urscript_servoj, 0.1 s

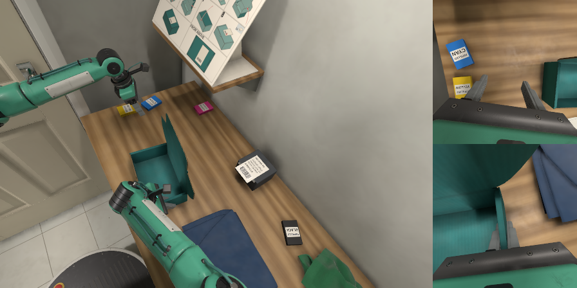R joints 49 5 -107 87 15 -87 117, 464 51 24, 55 -16 -82, -26 -97 2, 9. L joints 11 39 -7 94 47 -84 -15, 574 427 138, 26 -16 -95, -40 -92 5, 70. Torso joints 831. Base. Camera 330 -204 803, 46 37 -81, 75 -64 13
servoj([0.8535, 0.0827, -1.8739, 1.5198, 0.2667, -1.5226, 2.0342]) # right
rq_move(234) # right
servoj([0.2004, 0.6732, -0.1174, 1.6420, 0.8220, -1.4638, -0.2583]) # left
rq_move(92) # left
set_torso([0.831])
set_base([0.000, 0.000, 0.0000])

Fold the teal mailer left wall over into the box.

servoj([0.8586, 0.1234, -1.9010, 1.5627, 0.2414, -1.5236, 2.0426]) # right
rq_move(255) # right
servoj([0.2027, 0.6726, -0.1184, 1.6386, 0.8222, -1.4637, -0.2592]) # left
set_base([0.000, 0.000, -0.0002])
